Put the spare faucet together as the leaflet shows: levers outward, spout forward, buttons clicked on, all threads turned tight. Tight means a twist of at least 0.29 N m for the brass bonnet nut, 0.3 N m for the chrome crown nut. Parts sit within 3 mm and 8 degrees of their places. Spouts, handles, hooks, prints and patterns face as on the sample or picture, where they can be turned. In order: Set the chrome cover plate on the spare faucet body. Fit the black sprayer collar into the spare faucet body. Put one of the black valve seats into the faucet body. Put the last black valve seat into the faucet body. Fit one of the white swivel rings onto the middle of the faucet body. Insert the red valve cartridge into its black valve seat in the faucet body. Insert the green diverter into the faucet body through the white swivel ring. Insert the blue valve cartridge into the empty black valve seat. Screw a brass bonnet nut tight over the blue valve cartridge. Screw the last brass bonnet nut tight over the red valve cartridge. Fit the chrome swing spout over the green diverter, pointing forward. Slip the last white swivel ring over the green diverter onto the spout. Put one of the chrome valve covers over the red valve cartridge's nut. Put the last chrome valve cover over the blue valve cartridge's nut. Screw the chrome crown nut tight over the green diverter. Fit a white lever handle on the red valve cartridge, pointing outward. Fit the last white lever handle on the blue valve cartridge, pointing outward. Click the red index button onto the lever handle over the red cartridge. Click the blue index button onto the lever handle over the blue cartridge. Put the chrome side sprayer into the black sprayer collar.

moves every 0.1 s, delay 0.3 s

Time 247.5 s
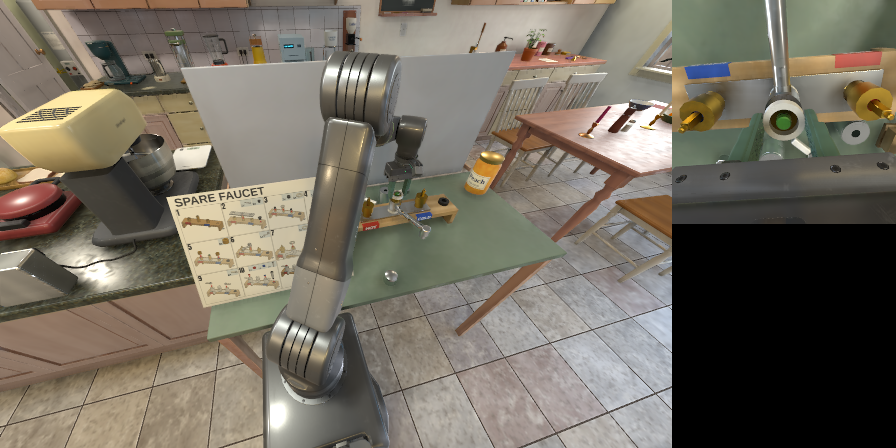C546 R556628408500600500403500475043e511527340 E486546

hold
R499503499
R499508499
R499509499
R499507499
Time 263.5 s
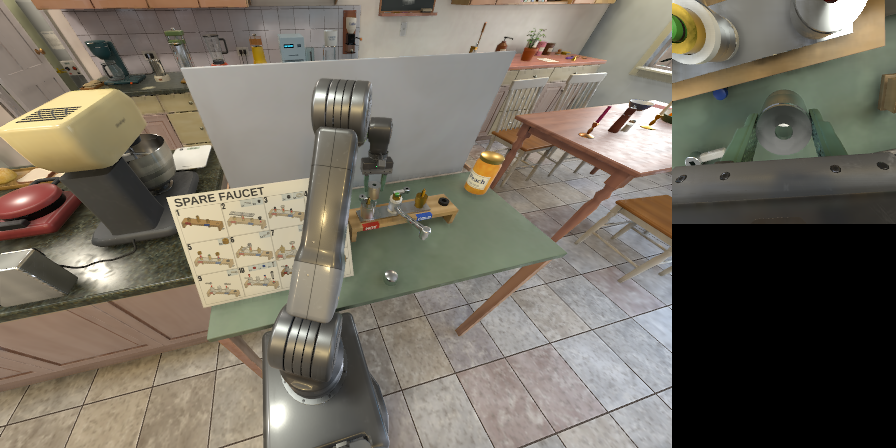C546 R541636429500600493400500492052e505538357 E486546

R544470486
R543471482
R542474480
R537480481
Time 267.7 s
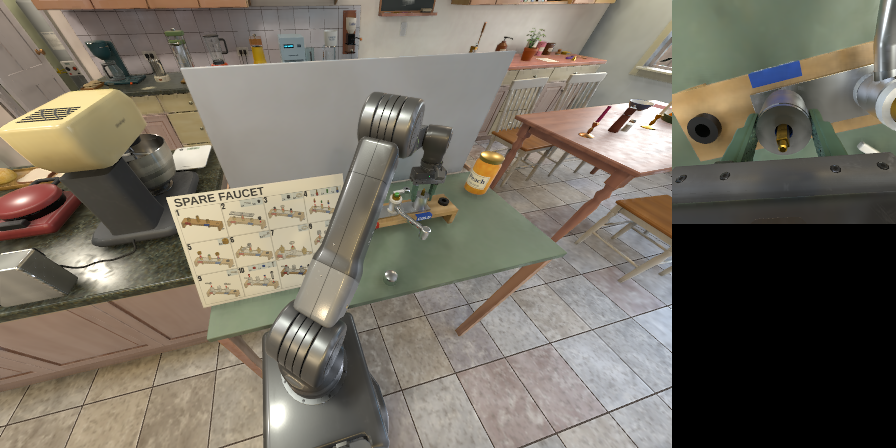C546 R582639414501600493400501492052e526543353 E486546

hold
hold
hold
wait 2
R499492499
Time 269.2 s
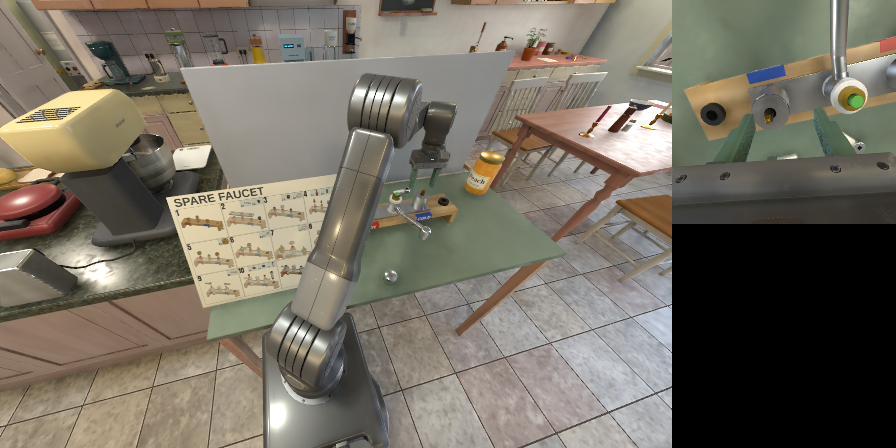C546 R575621411500600494401500490063e520533345 E486546

R459509465500493501500
R465509459501492501500
R474508453502492500500
R483508449501493500500
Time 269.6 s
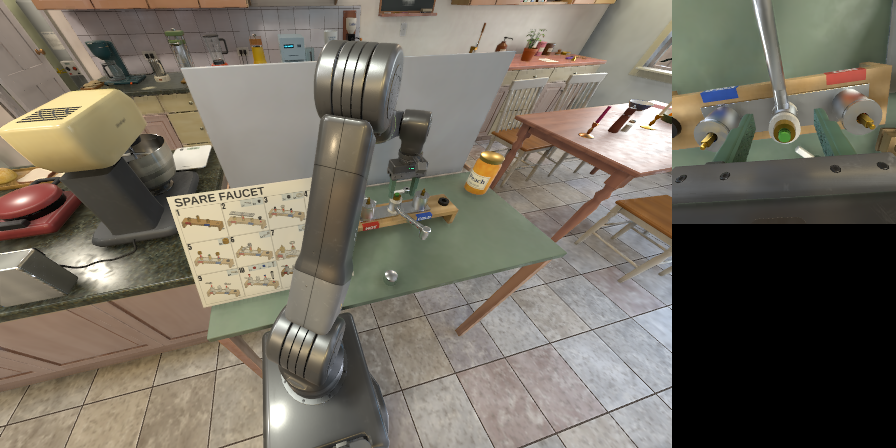C546 R555623399501600495402500481063e508522333 E486546

R491508447501493501500
R498509446501492501500
R504511447501493500500
R506515448500493500500
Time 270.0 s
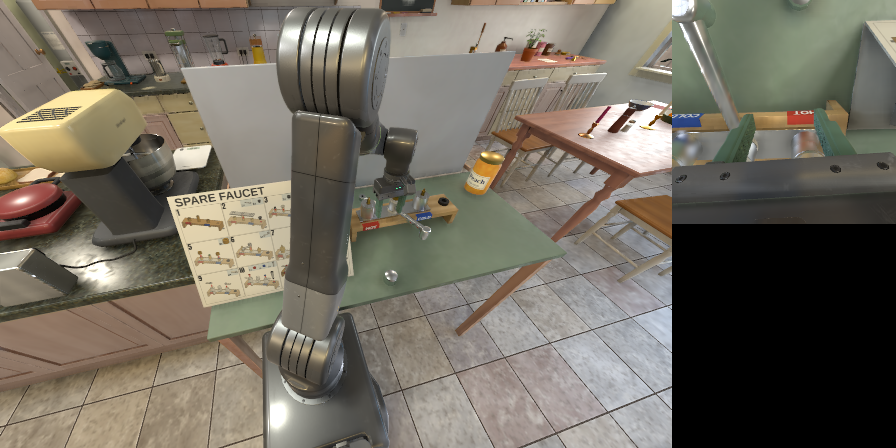C546 R544627380501600497405501470063e501515318 E486546

R506522453500494501500
R504530461500495501500
R503533473500496500500
R501530485500497499500
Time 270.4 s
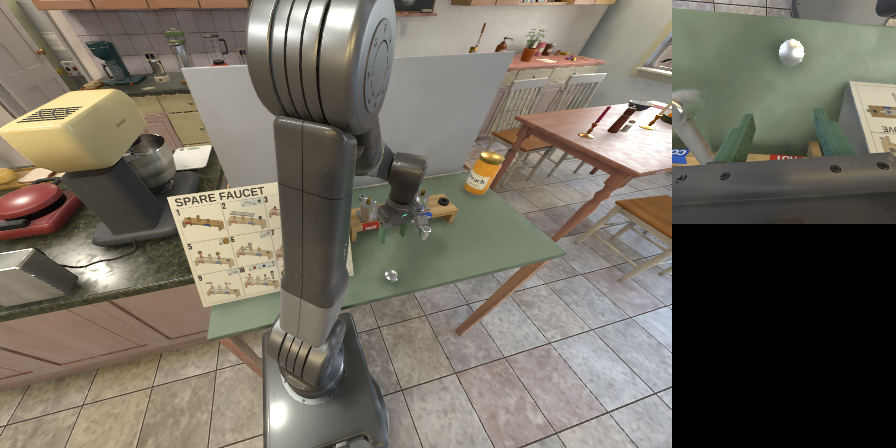C546 R545632357501600499409500460063e499511306 E486546

R500522493
R500512497500499500500
R500504500
R499501500
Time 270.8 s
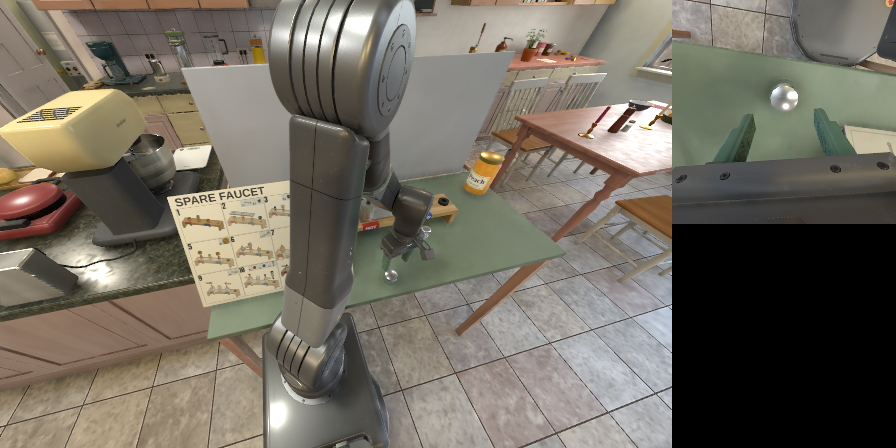C546 R546645345500600500411500454063e504512309 E486546

hold
hold
hold
hold
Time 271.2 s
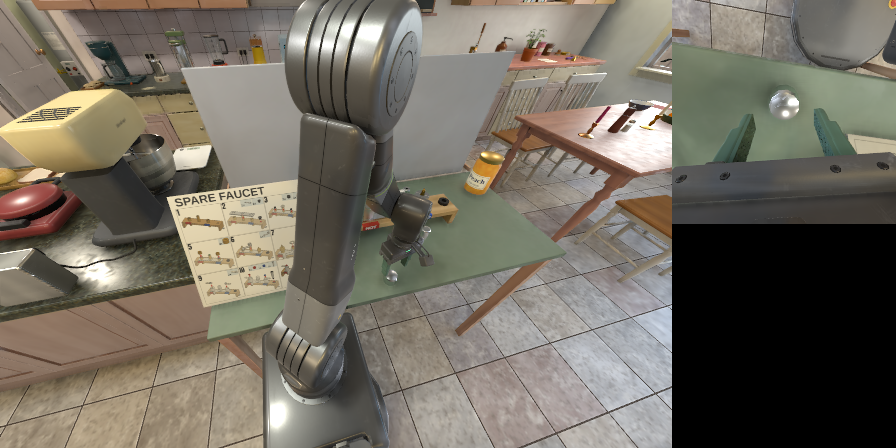C546 R546649344500600500412500453063e506513312 E486546

hold
R500500501
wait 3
R498509500500501500492
R498520500
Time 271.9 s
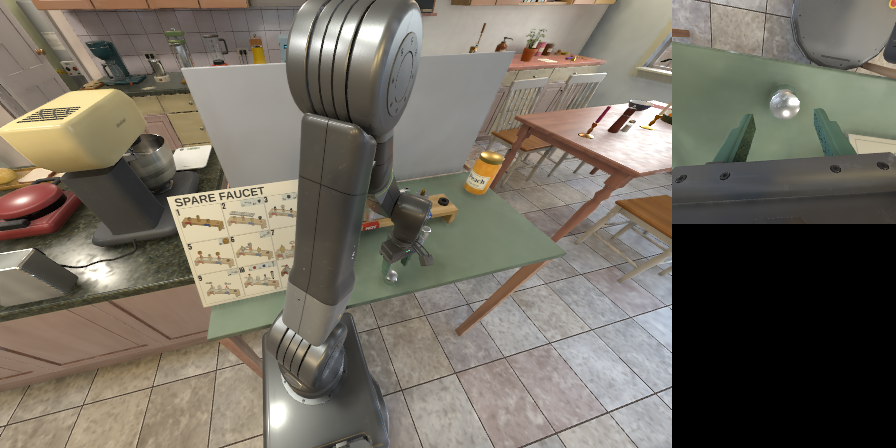C546 R546649345500600500412500453063e506513312 E486546

R499527500
R499528500
R499523500
R499516500
R499509499
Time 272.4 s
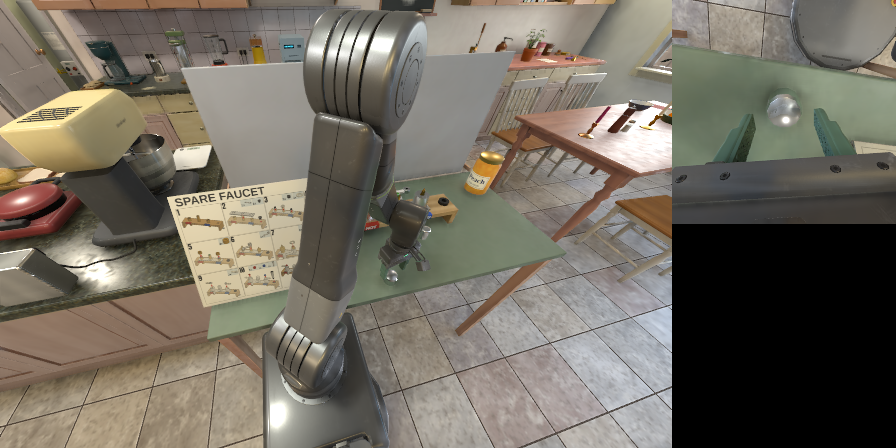C546 R546656345500600500411500454063e510516319 E486546

R499506499
hold
hold
hold
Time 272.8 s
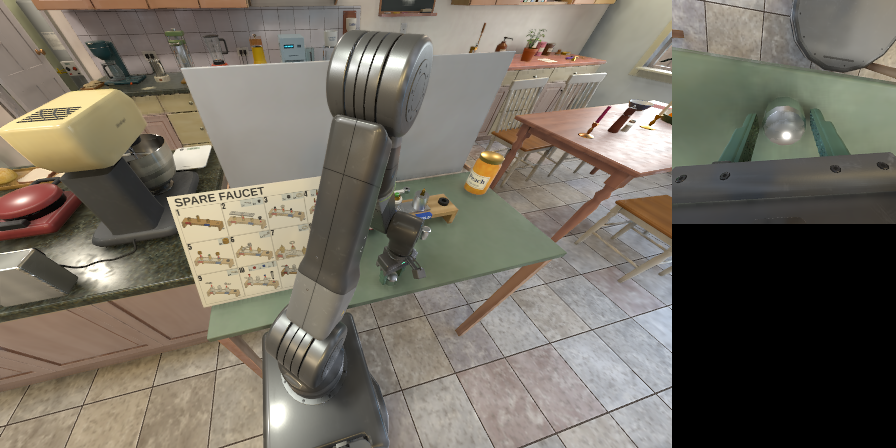C546 R546664345500600500411499454055e515520326 E486546

R499500499500500500460
R499500499500500500460
R499500499500500500460
R499499500
hold
R499499500501500500490
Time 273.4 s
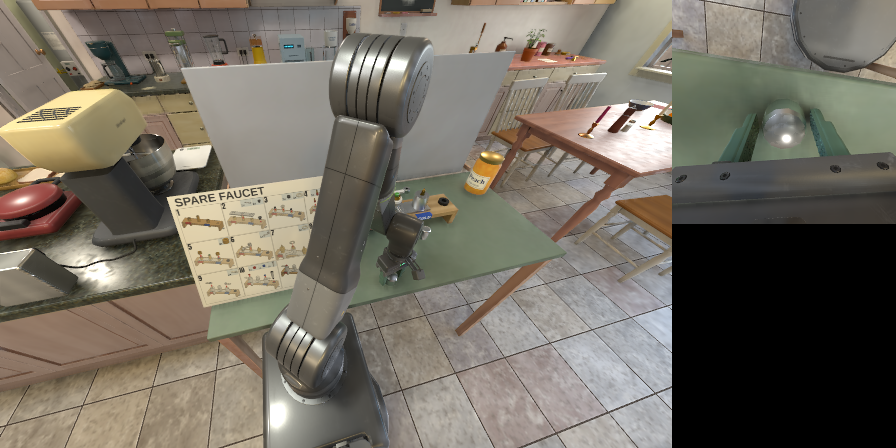C546 R546665345500600500411500454055e515521327 E486546

R499493500501500500490
R499482501500500499490
R497472509
R494466522
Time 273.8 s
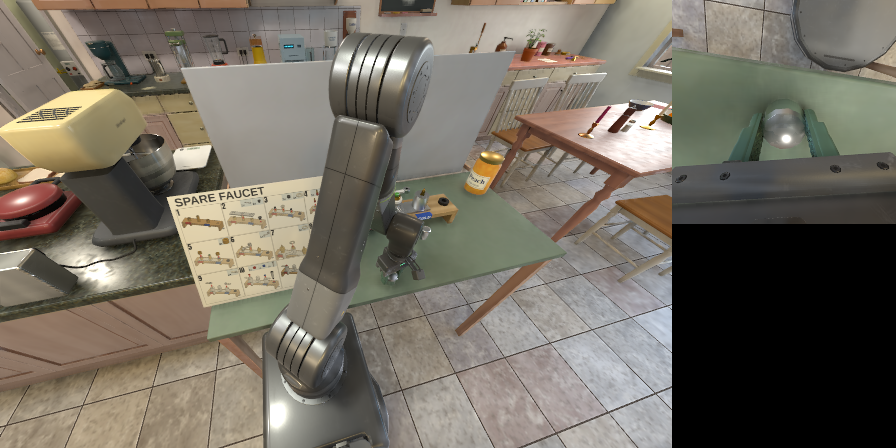C546 R546665345500600500411500454042e515521327 E486546

R492466533
R490469539
R490472542
R492473543
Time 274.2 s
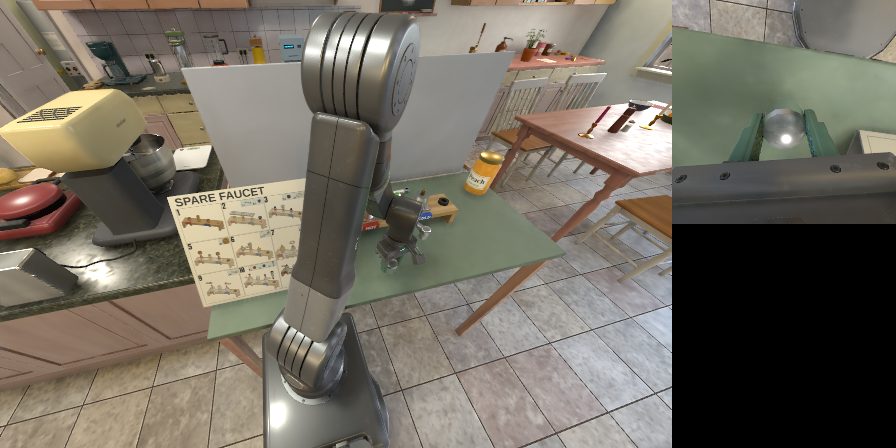C546 R545652352501600500411501454042e508516319 E486546

R495473543
R499474543
R504474543
R508473542
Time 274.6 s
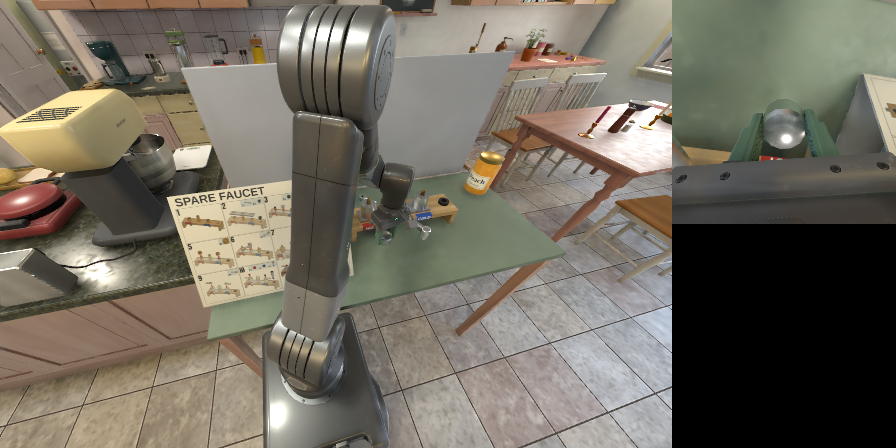C546 R541640370501600500411500454042e502515318 E486546

R512473541
R516474540
R518476538
R519478537
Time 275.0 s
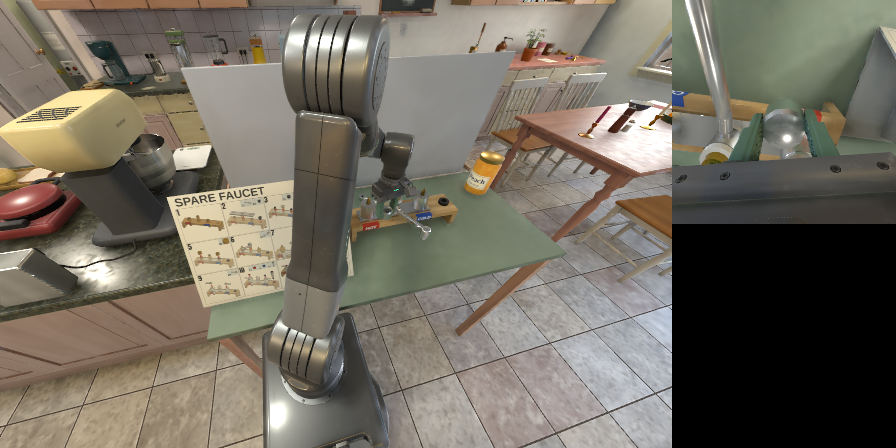C546 R543629388500600500411500454042e502517323 E486546

R518483532
R514490526
R509497517
R503501507
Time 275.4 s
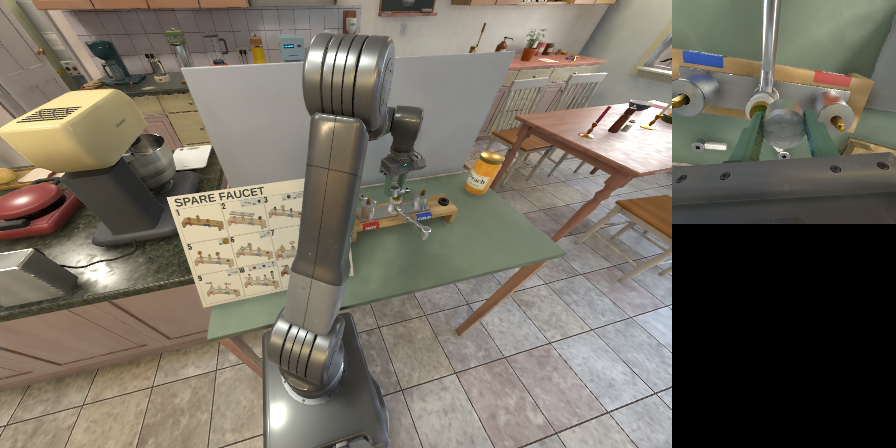C546 R551619405500600500411500454042e506521332 E486546

R500502501
hold
hold
hold
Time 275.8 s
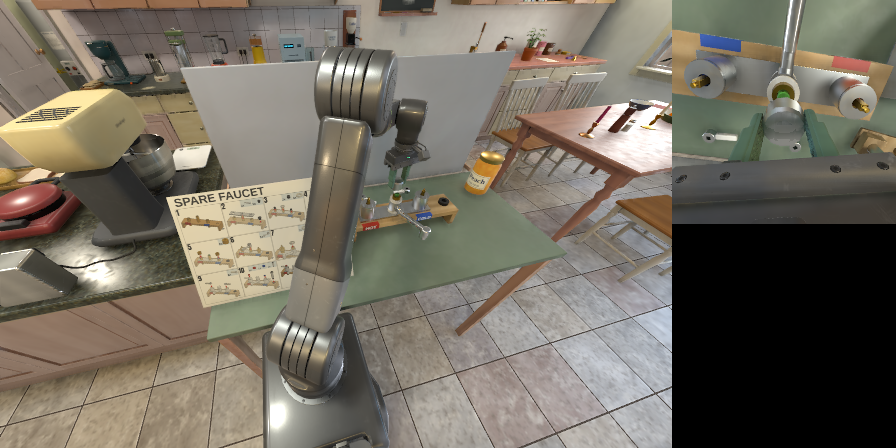C546 R555619411500600500411500454042e509525338 E486546

hold
hold
R499498497
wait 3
R501503496
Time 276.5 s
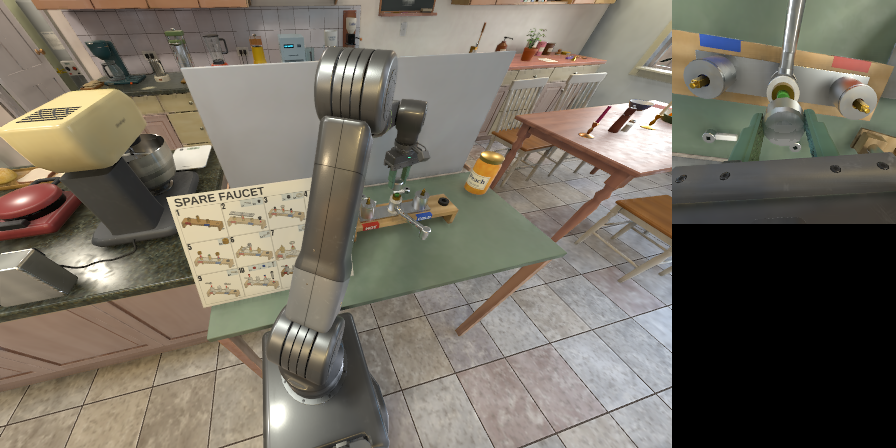C546 R555619411500600500411500454042e509525338 E486546

R503508493500500501500
R503512492
R503513493
R501510495
R499507497
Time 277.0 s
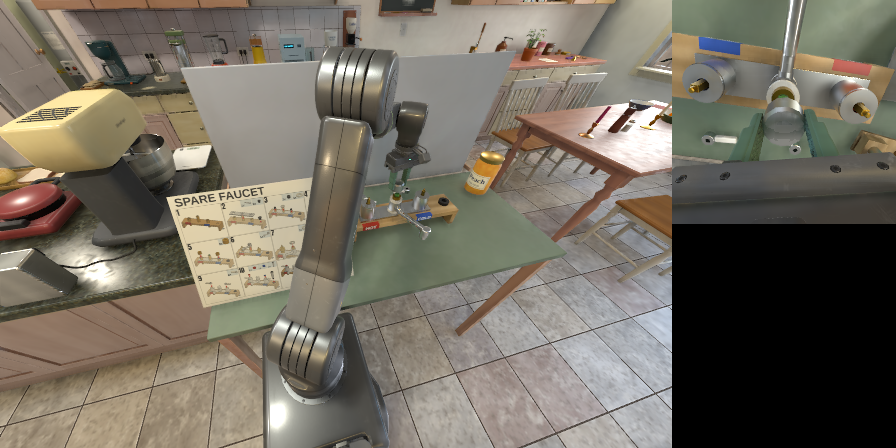C546 R555620410500600500411500454042e510525338 E486546

R499504499
R499502499
hold
R499500499
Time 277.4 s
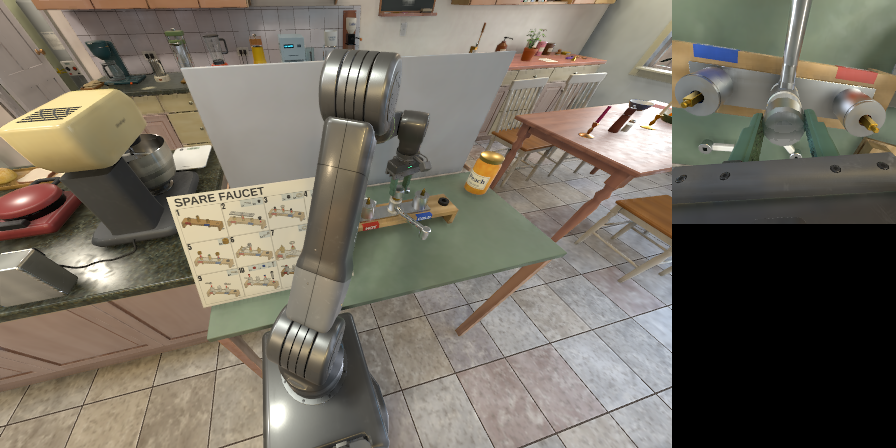C546 R557625408499600500411499454042e510526339 E486546

R499501499
R499502499
R499503498
R499503498
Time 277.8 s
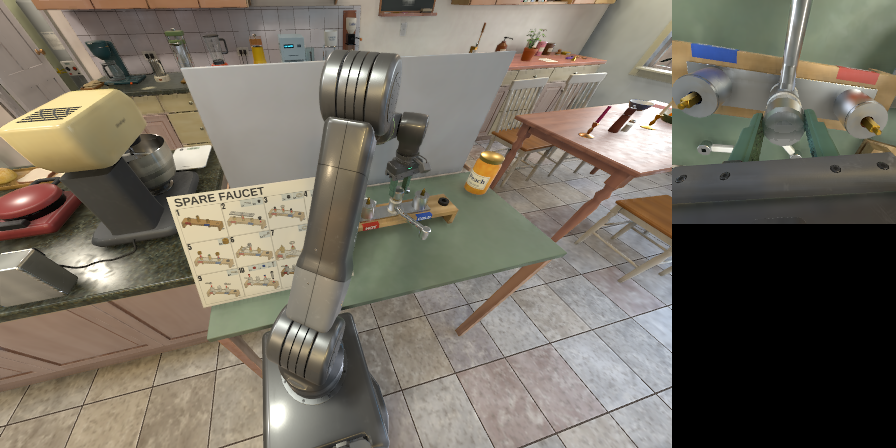C546 R557626408499600500411500454042e511526339 E486546

R499502499
hold
hold
R499501499500522500500
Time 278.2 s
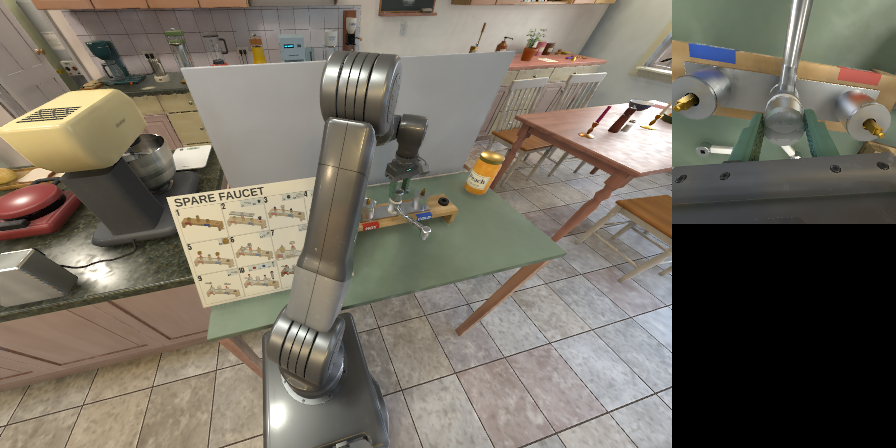C546 R556628408500600500411500454042e511527339 E486546

R499501499500544500500
R499501499500552500500
R499501499500553500500
R499501499500554500500
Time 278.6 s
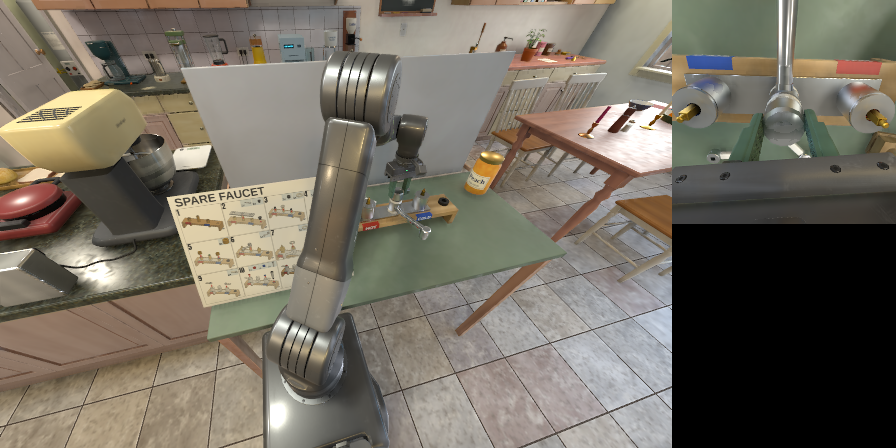C546 R557628408500600500404500474042e511527340 E486546

R500501499500554500500
R500501499500553500500
R500501499500553500500
R500501499500554500500
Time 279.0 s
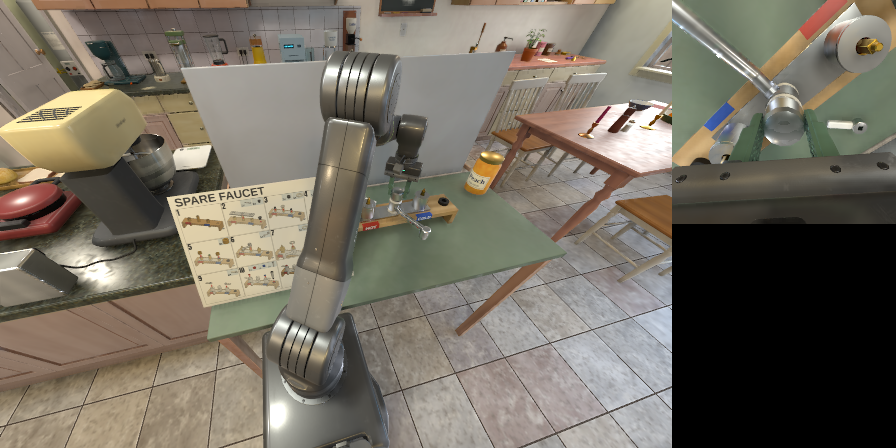C546 R556628408500600500413500549042e511527340 E486546

R500501499500554500500
R500501499500554500500
R500501499500553500500
R500501499500553500500
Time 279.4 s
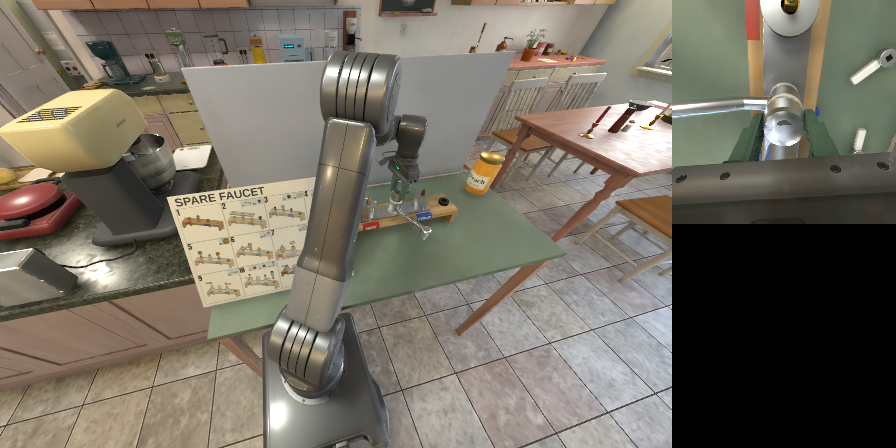C546 R557628408500600500472500596042e511527340 E486546

R500501498500554500500
R500501498500554500500
R500501498500554500500
R500501498500553500500
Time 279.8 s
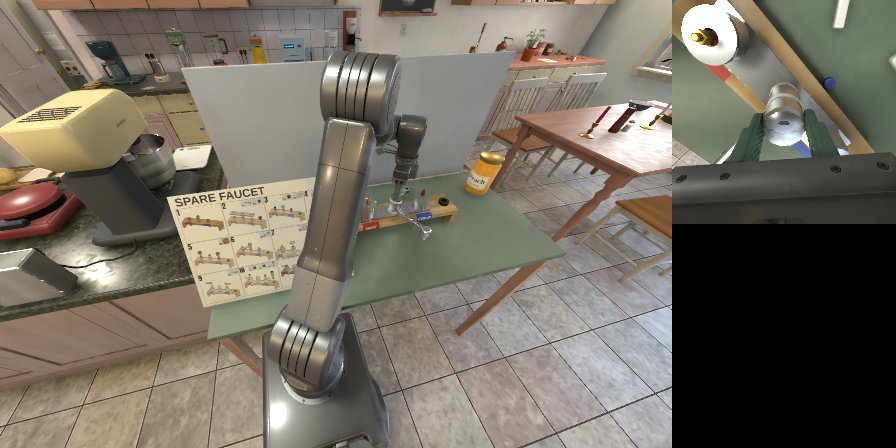C546 R557628408500600500548500588042e511527340 E486546

R500500498500552500500
R500500498500543500500
R500500498501531500500
R500500498501517500500
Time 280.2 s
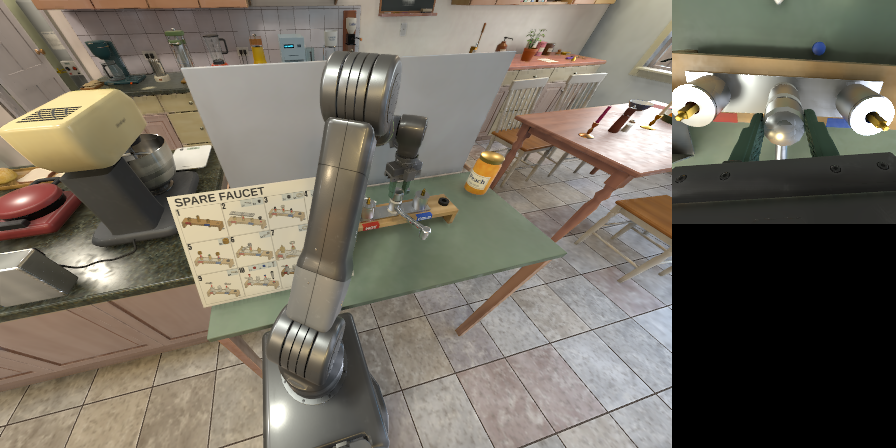C546 R557628408500600500596500529042e511527340 E486546

hold
hold
R499499498500500500500
hold
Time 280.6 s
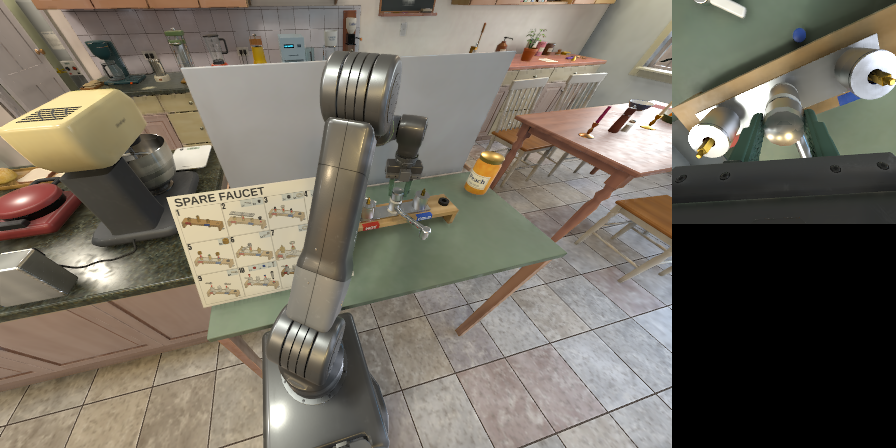C546 R557628408500600500600500491042e511527340 E486546

hold
hold
R499499498500500500510
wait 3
R500499499500499500500
R500500499500483500500
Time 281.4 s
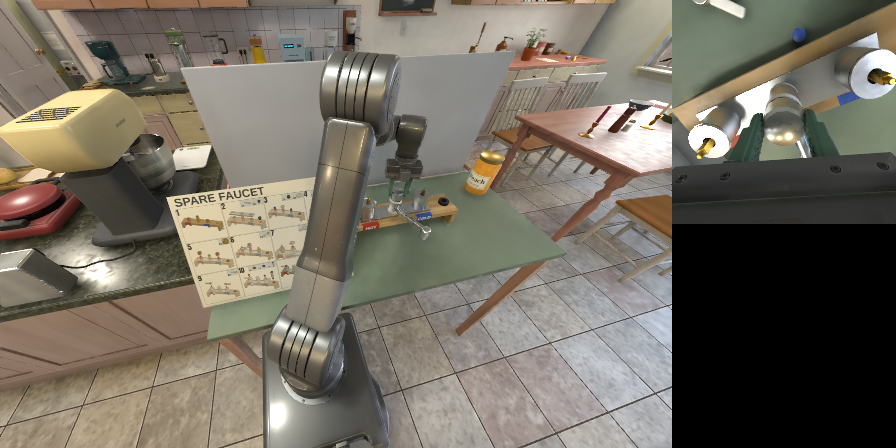C546 R556628408500600500600500491042e511527339 E486546

R499500499501463500500
R499500499501451500500
R499499499500448500500
R499499499500447500500
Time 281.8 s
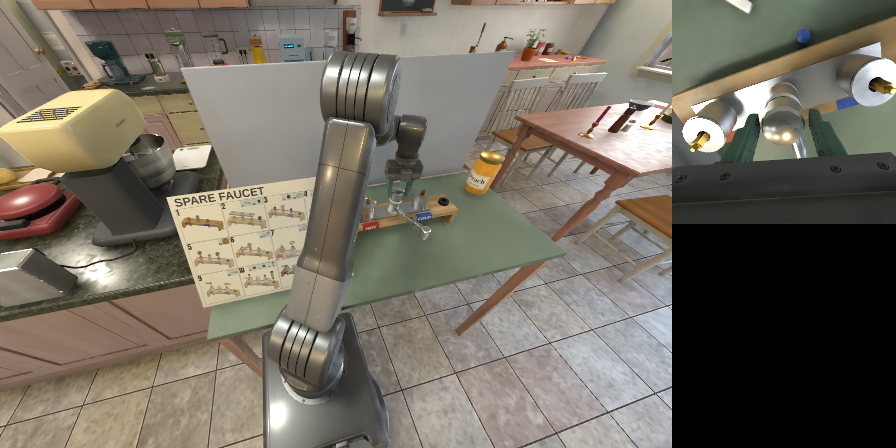C546 R557628408500600500600500508052e511527340 E486546

R499499499500447500500
R500499498500448500500
R500499498500448500500
R499499499501448500500
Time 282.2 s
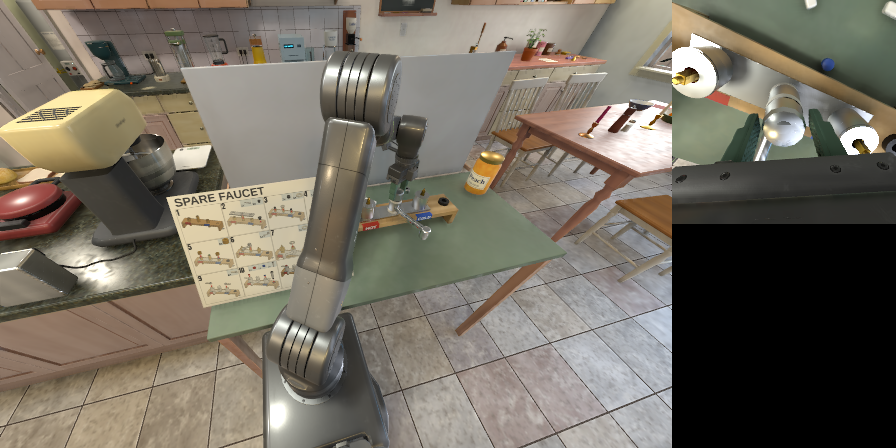C546 R556628408500600500566500575052e511527340 E486546

R499499499501448500500
R499499499500448499500
R499499499500448499500
R499499499500447500500
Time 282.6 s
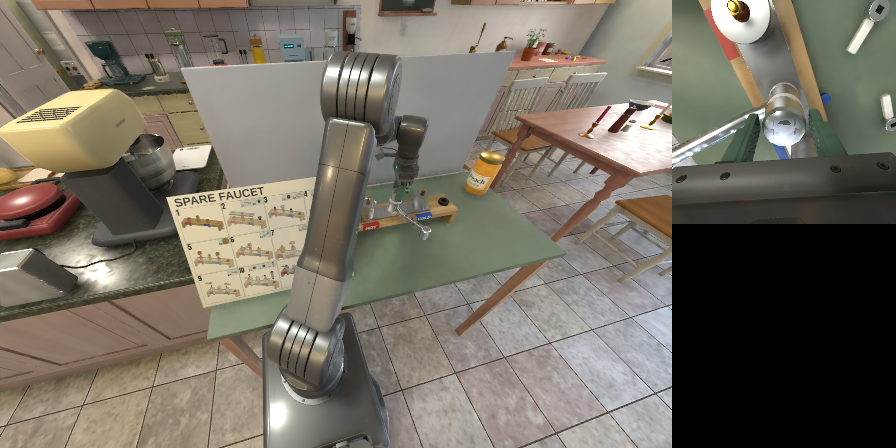C546 R556628408499600501495499600052e511527340 E486546

R499499498500447500500
R499499498500448500500
R499499499500448500500
R499499499500448500500
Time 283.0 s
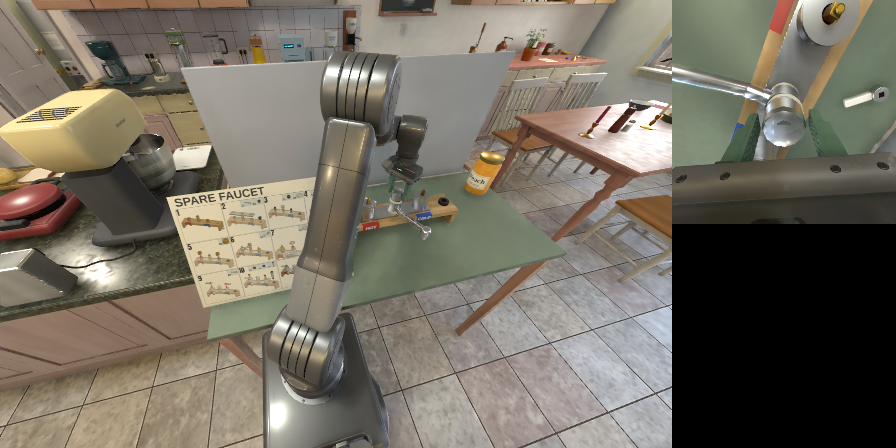C546 R557628408499600500426499567052e511527340 E486546

R499499499501448499500
R499499498501448499500
R499498498500447500500
R500499499500447500500
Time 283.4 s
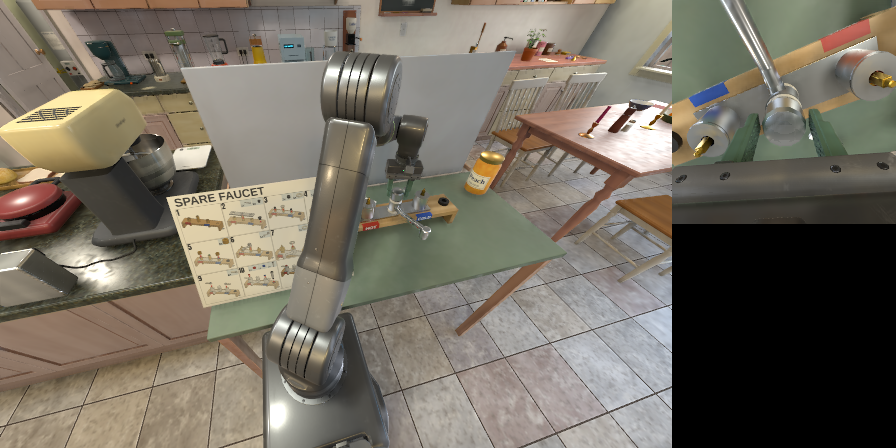C546 R556628408499600500400499497052e511527340 E486546

R500499499500448500500
R499499499500448499500
R499499499500448499500
R499499498500448500500
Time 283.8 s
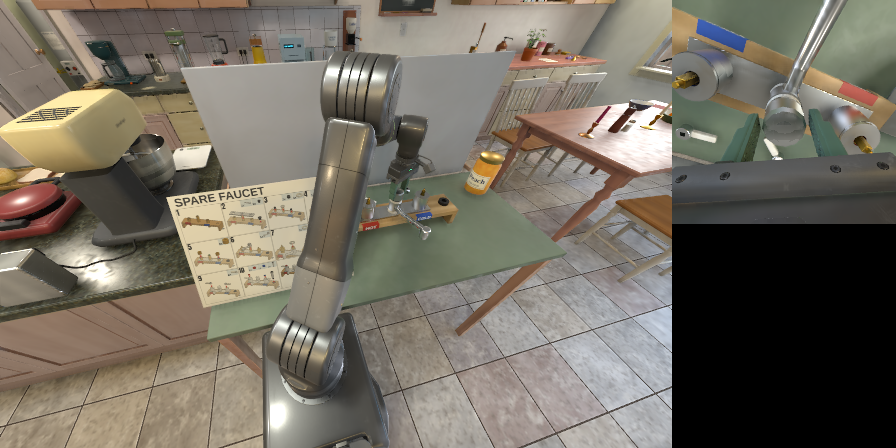C546 R557628408499600500431500427052e511527340 E486546

R499499498500448500500
R499499499501456500500
R499499499501468500500
R500499499500482500500
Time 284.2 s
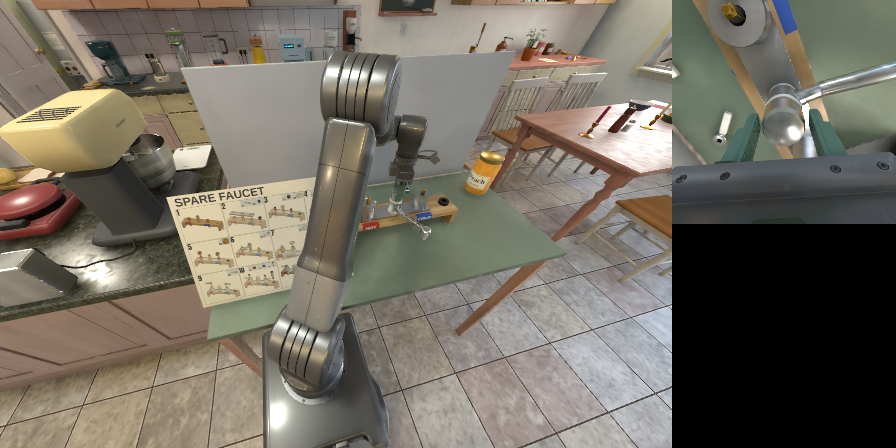C546 R557628408500600499501499400052e511527340 E486546

R499499499500493500500
R499499499
hold
R499499498500500500460
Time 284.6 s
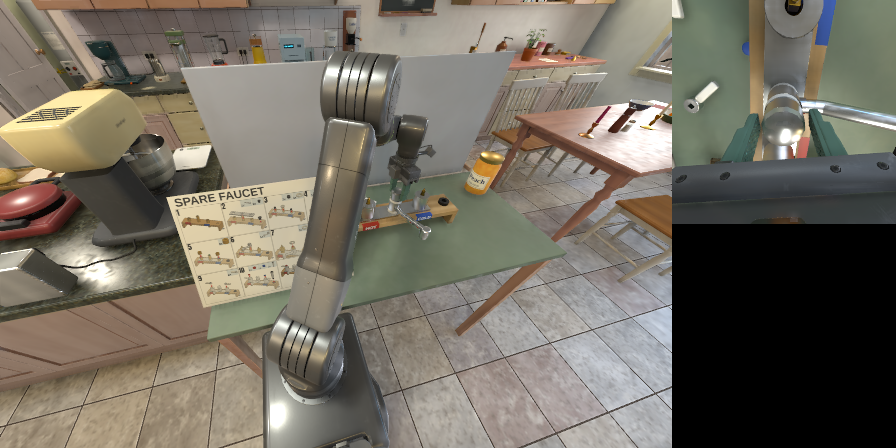C546 R557628408500600500541500409052e511527340 E486546

R499499498500500500460
R499499499500500500460
R500499499500500500460
R500499498500502500490
R500499498500518500490
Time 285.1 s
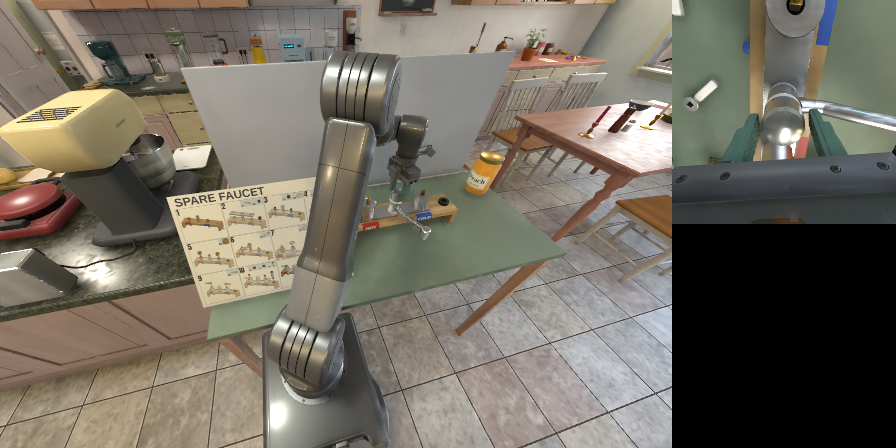C546 R556628408500600500542500409048e511527339 E486546

R500499498500538500490
R500499498500549500500
R500499498500552500500
R500499498500553500500
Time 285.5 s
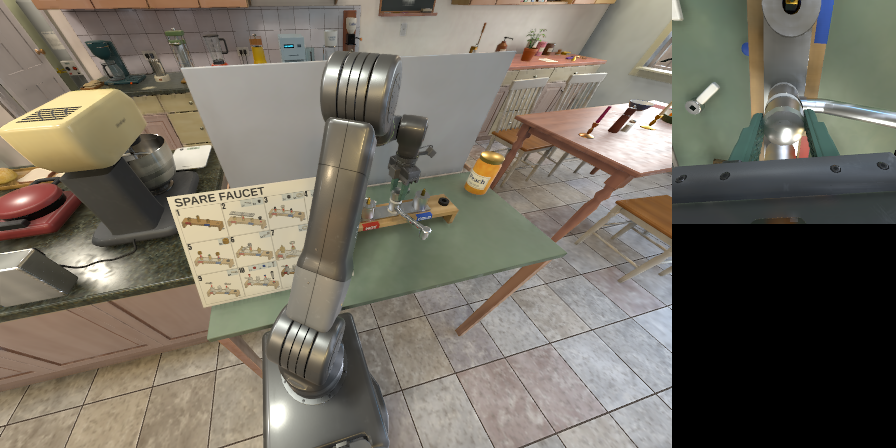C546 R557628408499600500532500405042e511527339 E486546

R500499498500553500500
R500499498500553500500
R500499498500553500500
R500499498500553501500
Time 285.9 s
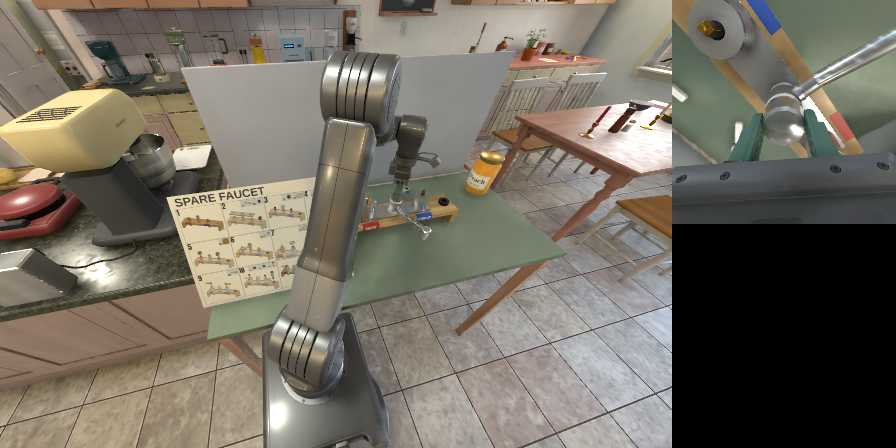C546 R557628408500600500469500405042e511527339 E486546

R500499498500553501500
R500499498500553501500
R499499498500553501500
R499499498500553501500
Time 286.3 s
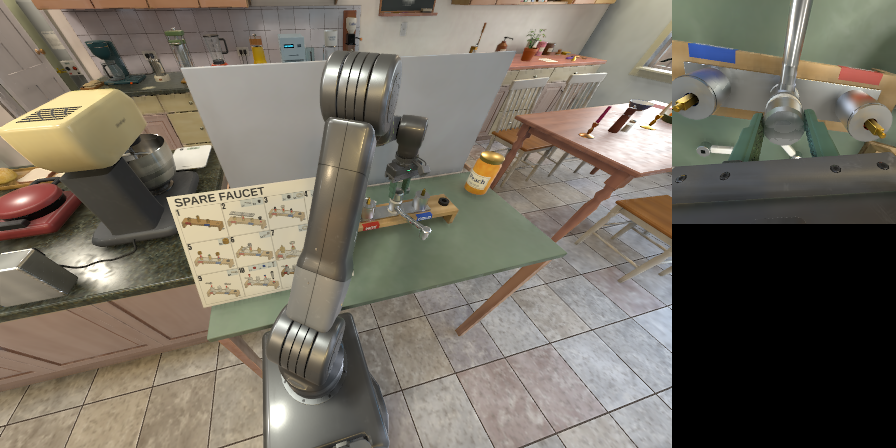C546 R557628408500600500407500463042e511527339 E486546

R499499498500553501500
R499499498500553501500
R499499498500553501500
R499499498501553501500
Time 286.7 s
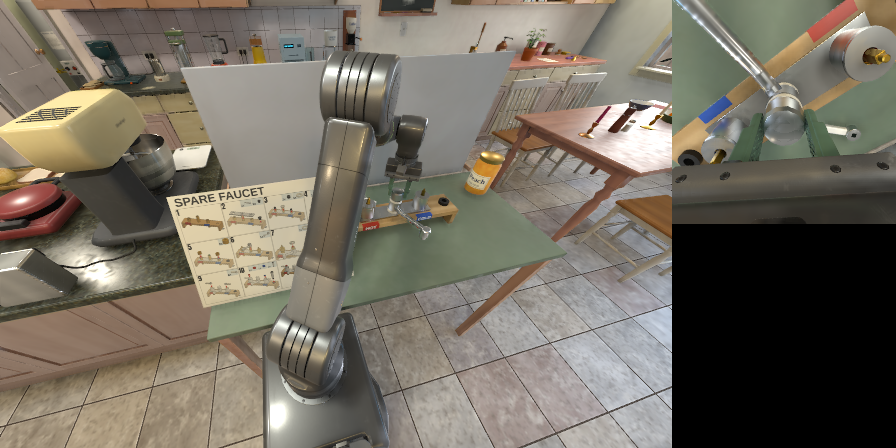C546 R557628408500600500408500538042e511527339 E486546

R499499498501553501500
R499499498501552501500
R499499498501552500500
R499499498501552500500
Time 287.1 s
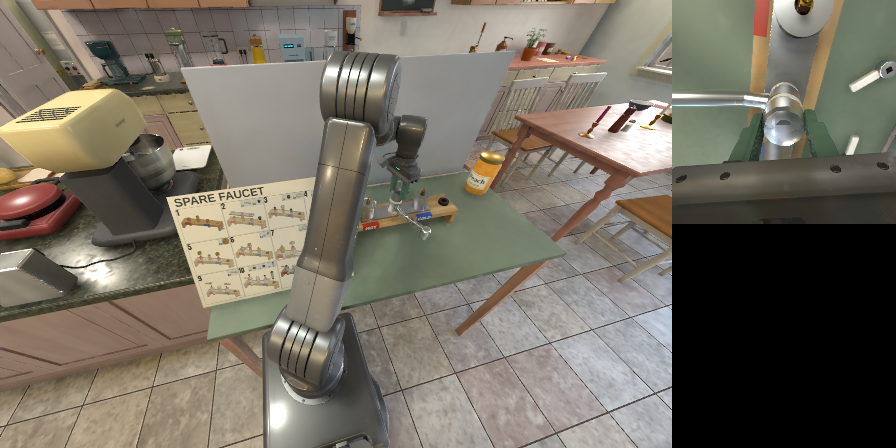C546 R557628408500600500462500592042e511527339 E486546

R499499499501552500500
R499499499501553500500
R499499499501553500500
R499499499501552500500
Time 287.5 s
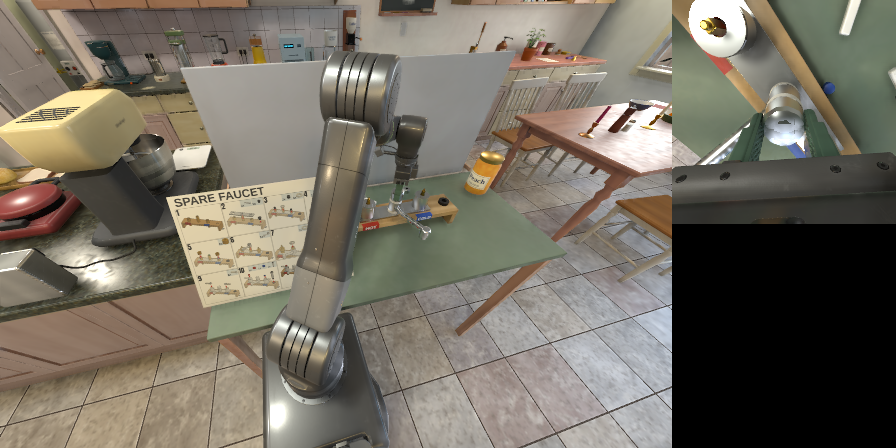C546 R556628408500600500537500593042e511527339 E486546

R500499499501551500500
R500499499500544500500
R500499499500533500500
R499499499501519500500
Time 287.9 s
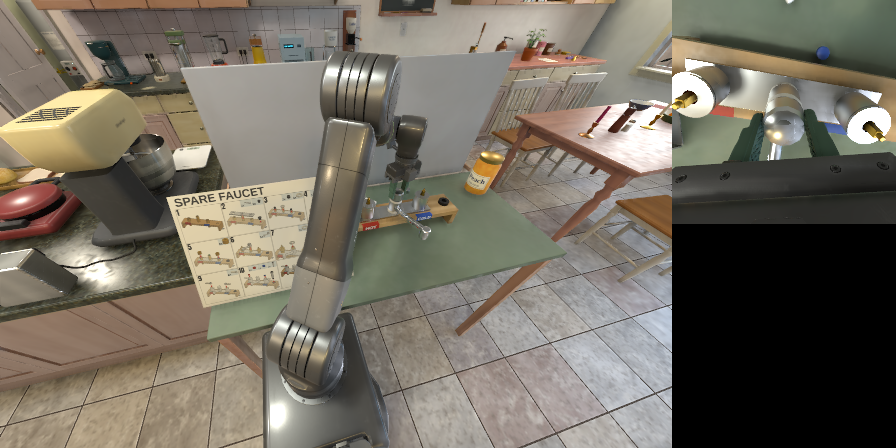C546 R556628408500600500587500549042e511527340 E486546

hold
hold
R500499499500500500510
hold
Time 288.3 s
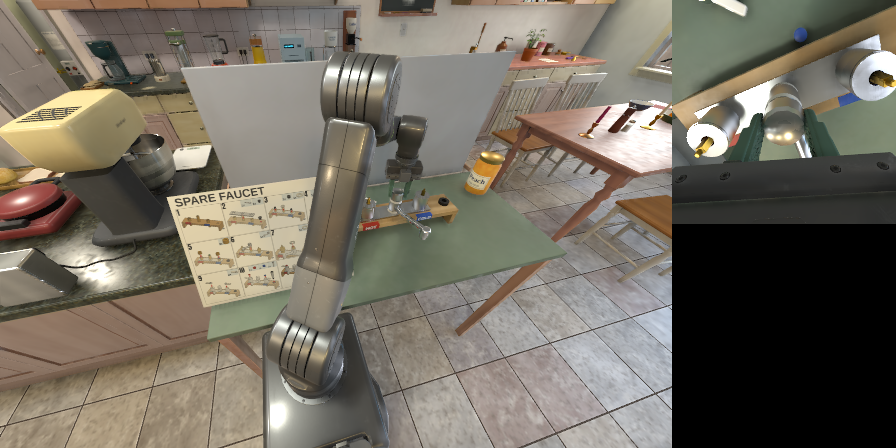C546 R557628408500600500600500491042e511527340 E486546

hold
hold
R499499498501499500500
R498499498501483500500
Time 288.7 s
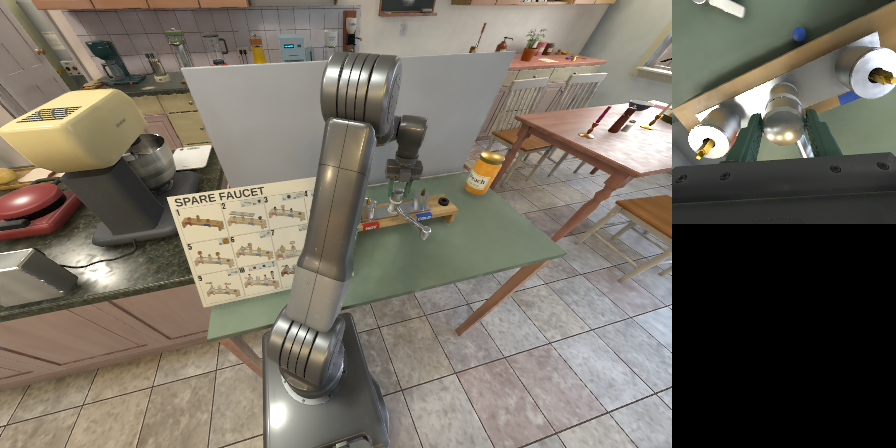C546 R557628408500600500600500490052e511527340 E486546

R498499498500462500500
R499499499500450499500
R500499499500448499500
R499499499500448500500
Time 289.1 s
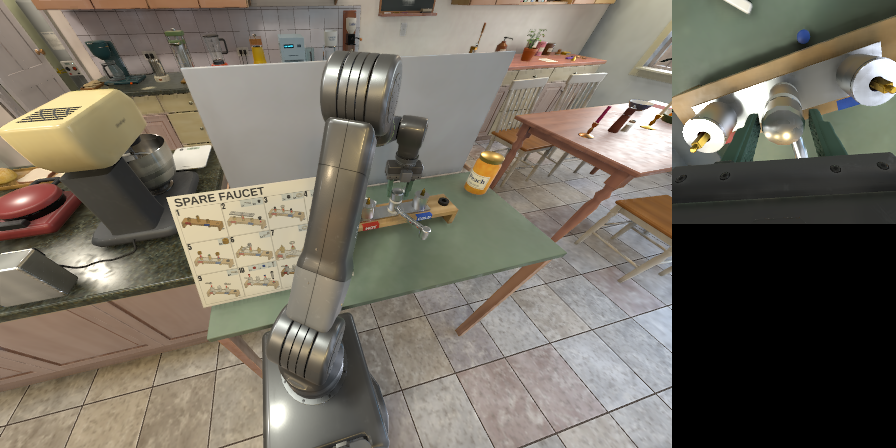C546 R557628408500600500600500500052e511527339 E486546

R499499499500448500500
R499499499500448500500
R499499499500447500500
R499499499500447500500
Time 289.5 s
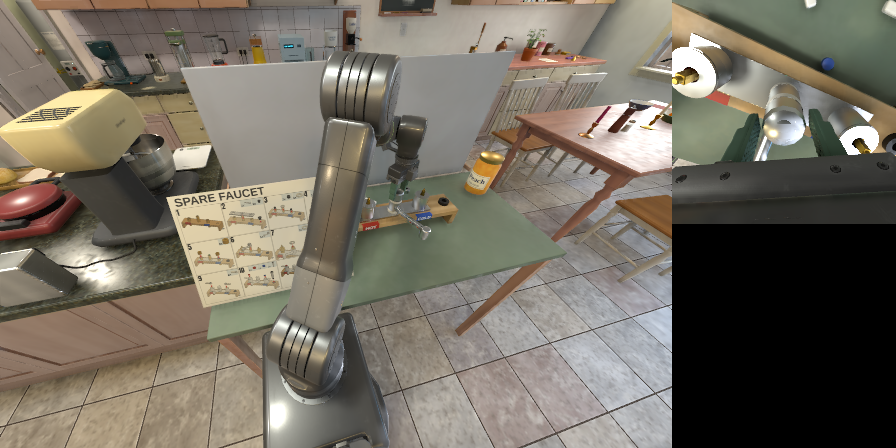C546 R556628408500600500566500575052e511527340 E486546

R499499498500448500500
R499499498500448500500
R500499499501448500500
R500499499501448500500
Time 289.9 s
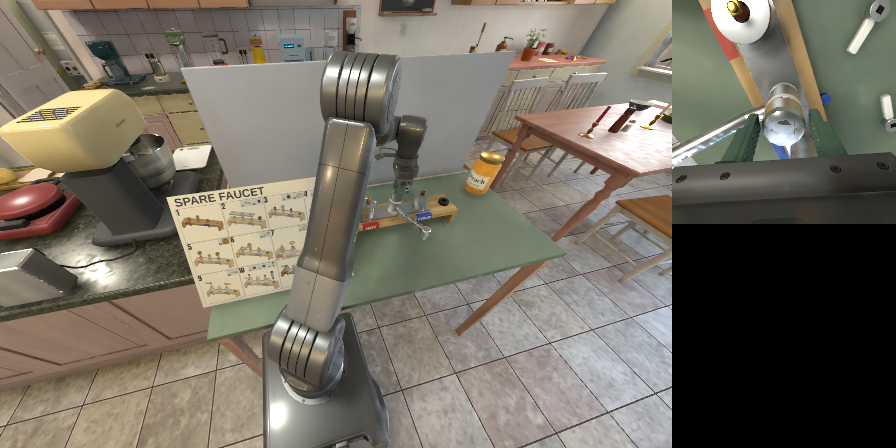C546 R556628408500600500494500600052e511527340 E486546

R499499498500448500500
R499499498500447499500
R499499499500447499500
R499499499500448500500
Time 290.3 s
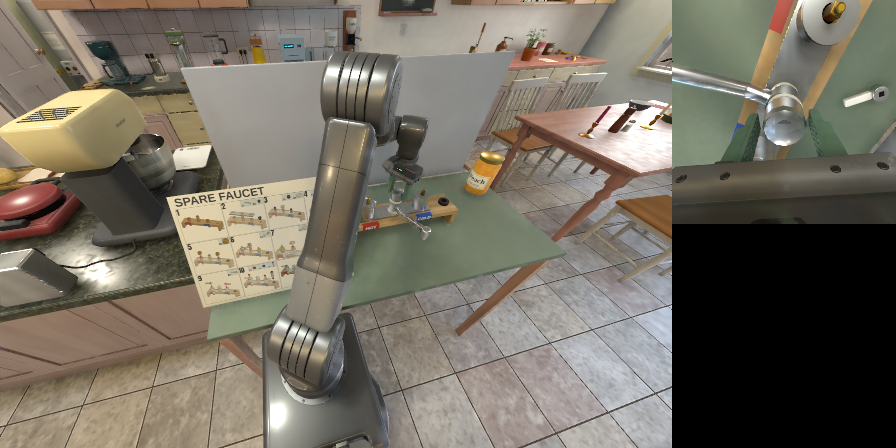C546 R557628408499600501426499568052e511527339 E486546

R499499499500448500500
R500499499500448500500
R499499499500448500500
R499499499500448500500
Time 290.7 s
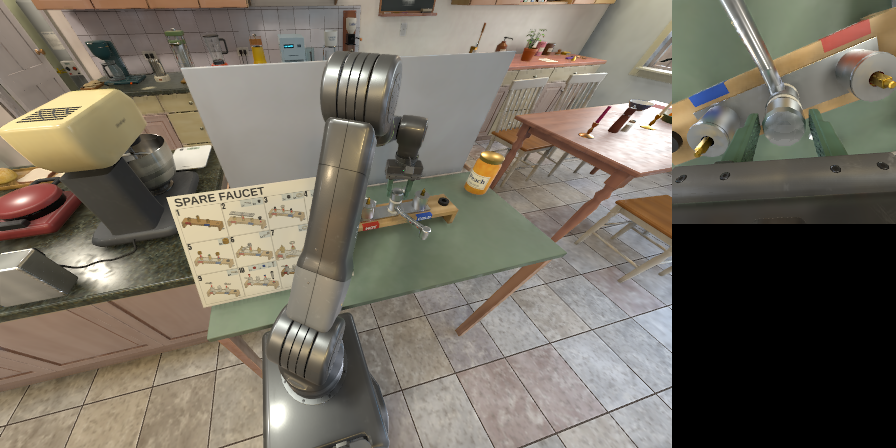C546 R556628408499600500400499497052e511527340 E486546

R499499498501447499500
R499499498501447499500
R499499498500448500500
R499499499500448500500
